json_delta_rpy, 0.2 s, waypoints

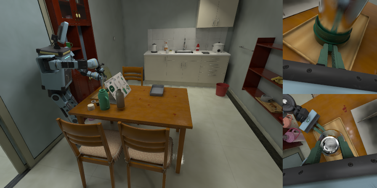R 483 60 987, 25 34 -90, 81 -59 0, 43. L 480 131 774, 4 -88 -46, -100 -5 0, 11. Base. Camera 728 -1796 1564, 13 89 -44, 99 -16 -3

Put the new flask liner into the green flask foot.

{"right": {"position": {"x": 0.0, "y": -1.0, "z": -6.0}, "grip": 0.18}, "left": {"grip": 0.00}}
